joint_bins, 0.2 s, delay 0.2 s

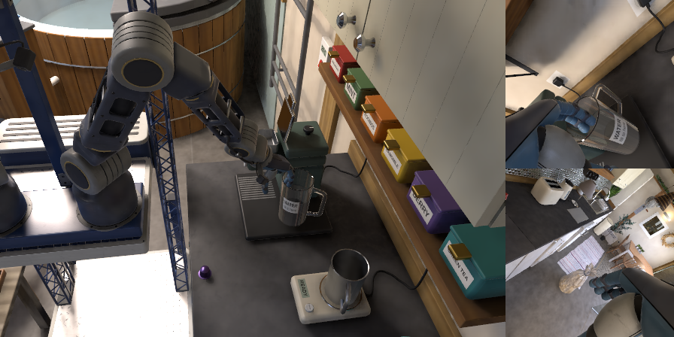R joints -36 -9 7 92 -25 70 46, 517 83 1471, 0 0 -100, 100 0 0, 81, tips 13 -10 103, 18 89 104, 3 90 105, -11 90 102. L joints 50 25 -43 133 164 7 -137, 199 572 1093, 1 0 -100, 34 -94 0, 55, tips 13 -5 104, 20 -73 105, 5 -74 105, -9 -34 55. Torso joints 683. Camera 936 360 1851, -72 14 -68, 15 99 4

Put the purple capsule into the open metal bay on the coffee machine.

128 128 128 128 128 128 128 255 128 128 128 128 128 128 128 128 128 128 128 128 93 140 109 134 127 113 171 171 128 128 128 128 128 128 128 128 128 128 128 128 128
